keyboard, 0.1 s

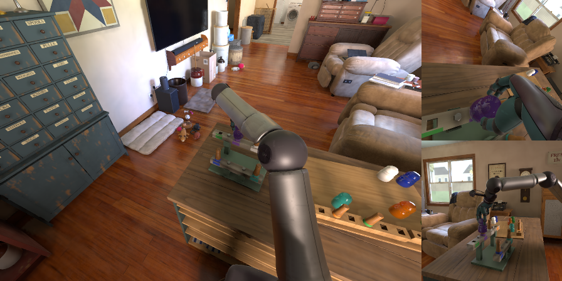R 141 505 631, 1 100 2, 92 -1 38, 46, tips 14 15 124, 25 76 126, 5 77 125, -10 40 60, -22 40 54. Base. Camera 735, 0 69 72, 100 0 0

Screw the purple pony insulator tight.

> s1 q12 z6 thumb 0 1 0 index 0 -1 0 middle 0 -1 0 ring 0 0 2
